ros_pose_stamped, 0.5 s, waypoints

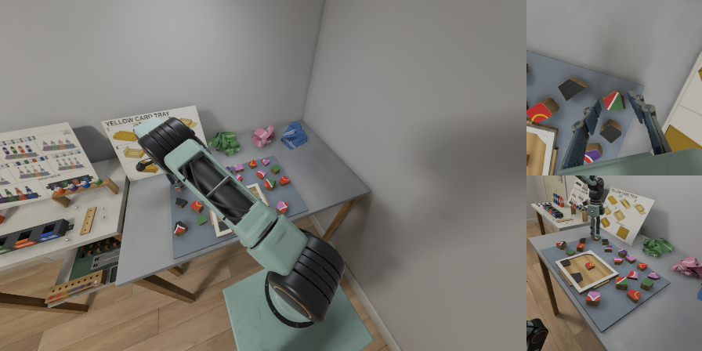R 635 267 50, 0 0 -100, 87 49 0, 61. Base. Camera -9 103 704, 60 -27 -75, -41 -91 0
pose: {position: {x: 0.6345, y: 0.2672, z: 0.0496}, orientation: {x: -0.507, y: -0.862, z: -0.001, w: 0.000}}
gripper: {position: 0.0613}
base: {forward: 0.0000, left: 0.0000, turn_left: 0.000}

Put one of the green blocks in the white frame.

pose: {position: {x: 0.6357, y: 0.2639, z: 0.0328}, orientation: {x: -0.507, y: -0.862, z: 0.003, w: -0.004}}
